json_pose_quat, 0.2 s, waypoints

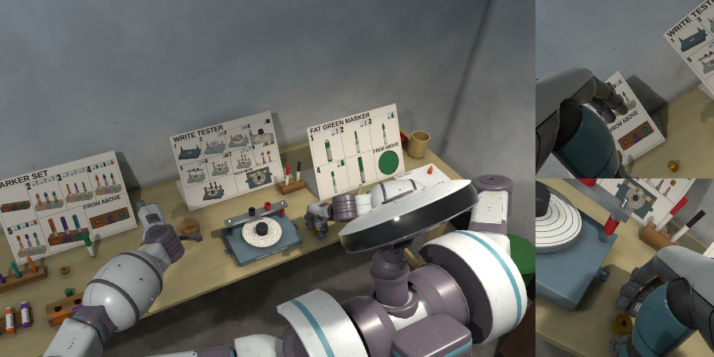R 660 -192 25, 0 -1 -100, 100 -1 0, 36, tips 22 30 153, 34 86 154, 9 86 154. L 725 378 239, 44 12 -89, -90 -1 -44, 99, tips 21 2 153, 34 -118 155, 9 -117 155. Base. Camera -268 465 1309, 66 -32 -67, -43 -90 1
{"right": {"position": [0.660, -0.192, 0.025], "rotation": [0.002, 0.712, 0.703, -0.003], "gripper": 0.036, "thumb": [0.022, 0.030, 0.153], "index": [0.034, 0.086, 0.154], "middle": [0.009, 0.086, 0.154]}, "left": {"position": [0.725, 0.378, 0.239], "rotation": [0.199, -0.701, 0.674, -0.121], "gripper": 0.099, "thumb": [0.021, 0.002, 0.153], "index": [0.034, -0.118, 0.155], "middle": [0.009, -0.117, 0.155]}, "base": [0.000, 0.000, 0.000]}

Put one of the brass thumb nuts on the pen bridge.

{"right": {"position": [0.660, -0.193, 0.020], "rotation": [0.007, 0.712, 0.702, -0.001], "gripper": 0.016, "thumb": [0.022, 0.041, 0.153], "index": [0.034, 0.074, 0.154], "middle": [0.009, 0.074, 0.154]}, "left": {"rotation": [0.199, -0.699, 0.676, -0.121], "thumb": [0.021, 0.001, 0.153]}, "base": [0.000, 0.000, -0.001]}
